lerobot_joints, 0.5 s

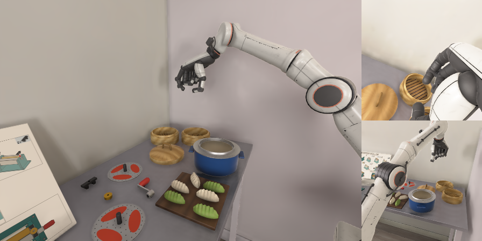R joints 5 34 31 -12 87 -33, 798 17 327, 8 14 -99, 99 9 9, 26, tips 23 34 155, 24 99 156, 9 62 105, -14 57 94, -30 56 85. Torso joints 363. Base. Camera 281 630 428, 65 -70 -29, -73 -68 0
{"j1.pos": 5.1, "j2.pos": 34.5, "j3.pos": 31.1, "j4.pos": -11.9, "j5.pos": 87.5, "j6.pos": -32.5, "grip.pos": 19, "thumb_x.pos": 23.2, "thumb_y.pos": 33.7, "thumb_z.pos": 154.8, "index_x.pos": 23.7, "index_y.pos": 99.4, "index_z.pos": 156.4, "middle_x.pos": 8.8, "middle_y.pos": 61.9, "middle_z.pos": 105.0, "ring_x.pos": -13.7, "ring_y.pos": 56.9, "ring_z.pos": 93.8, "little_x.pos": -30.4, "little_y.pos": 55.8, "little_z.pos": 84.9, "t1.pos": 363.2, "forward.pos": 0.0, "left.pos": 0.0, "turn_left.pos": 0.0}

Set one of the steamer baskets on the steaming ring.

{"j1.pos": 5.1, "j2.pos": 34.5, "j3.pos": 31.0, "j4.pos": -11.9, "j5.pos": 87.6, "j6.pos": -32.6, "grip.pos": 19, "thumb_x.pos": 23.1, "thumb_y.pos": 33.8, "thumb_z.pos": 154.8, "index_x.pos": 22.8, "index_y.pos": 99.3, "index_z.pos": 156.1, "middle_x.pos": 8.8, "middle_y.pos": 61.9, "middle_z.pos": 105.1, "ring_x.pos": -13.7, "ring_y.pos": 56.9, "ring_z.pos": 93.7, "little_x.pos": -30.2, "little_y.pos": 55.8, "little_z.pos": 85.0, "t1.pos": 363.3, "forward.pos": 90.8, "left.pos": 21.4, "turn_left.pos": -0.1}
